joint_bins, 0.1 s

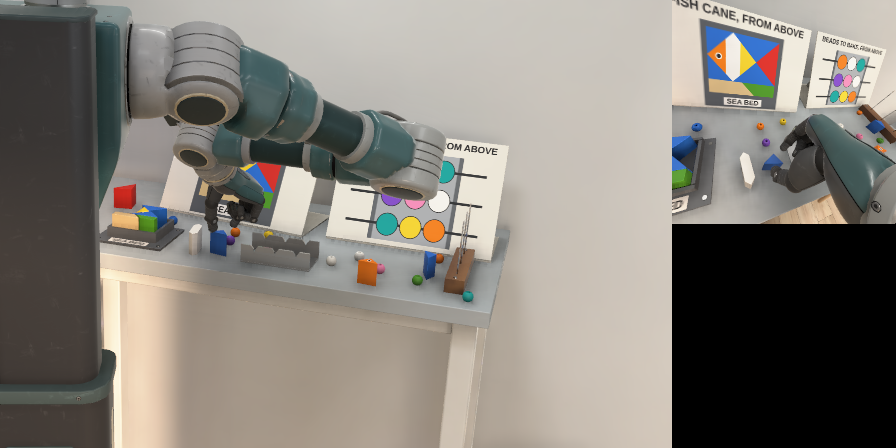R joints 42 60 -68 132 18 -95 128, 458 -202 60, 29 20 -94, 57 -82 0, 15, tips 15 26 124, 15 68 126, 6 44 74, -10 40 66, -21 39 59. Torso joints 727. Base. Camera -1081 -189 606, 94 -12 -33, -11 -99 6

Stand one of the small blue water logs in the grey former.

126 127 127 126 125 130 128 22 128 130 128 128 126 128 128 128 128 128 128 128 128 128 128 128 128 128 128
